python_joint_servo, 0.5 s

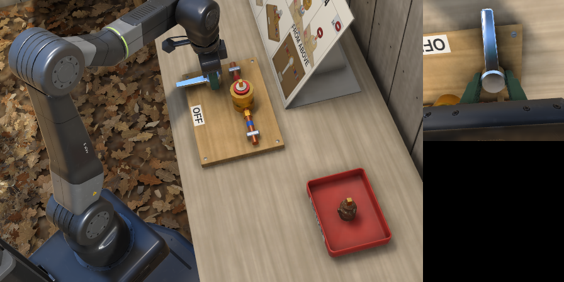R joints -7 24 82 0 74 43, 523 -7 33, 0 0 -100, 58 81 0, 39. Torso joints 260. Base. Camera 3 -698 1090, 30 45 -84, 68 -72 -14
arm.servo_j([-0.127, 0.413, 1.439, -0.002, 1.293, 0.752])
arm.gripper.move(0.039)
torso.move(0.260)
base.move(0.000, 0.000, 0.000)

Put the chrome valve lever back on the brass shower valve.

arm.servo_j([-0.125, 0.363, 1.320, -0.003, 1.461, 0.750])
arm.gripper.move(0.029)
